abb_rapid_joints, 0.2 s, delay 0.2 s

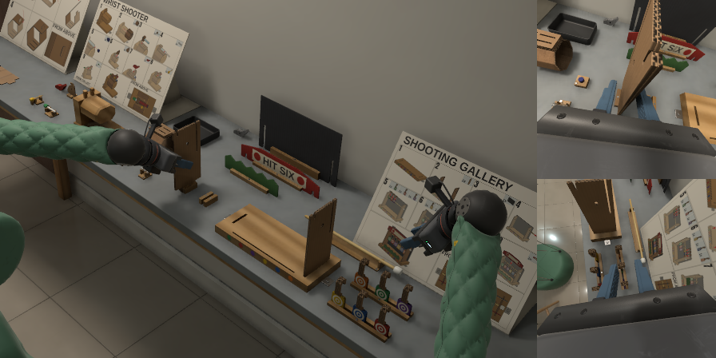R joints 67 53 -35 90 -76 95 -55, 831 -389 209, 18 64 -75, 98 -5 19, 29. L joints 88 61 -84 122 -138 68 68, 815 267 98, 82 -4 -58, -5 -100 0, 34. Torso joints 464. Base. Camera -215 -821 1124, 64 50 -58, 64 -77 4
T_ROB_R: MoveAbsJ [67.2,53.3,-34.6,90.3,-76.3,94.7,-55.3], vmax, fine, tool0;
T_ROB_R: g_MoveTo 28.7;
T_ROB_L: MoveAbsJ [87.8,60.7,-83.7,122.4,-138.2,67.7,67.7], vmax, fine, tool0;
T_ROB_L: g_MoveTo 34.5;
Set_torso [463.6];
Set_base [0.0,0.0,0.0];

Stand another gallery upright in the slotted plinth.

T_ROB_R: MoveAbsJ [67.0,53.4,-34.6,90.5,-76.3,94.6,-55.4], vmax, fine, tool0;
T_ROB_L: MoveAbsJ [87.2,60.0,-84.0,121.1,-139.2,66.7,67.8], vmax, fine, tool0;
Set_torso [465.5];
Set_base [0.1,0.0,0.0];
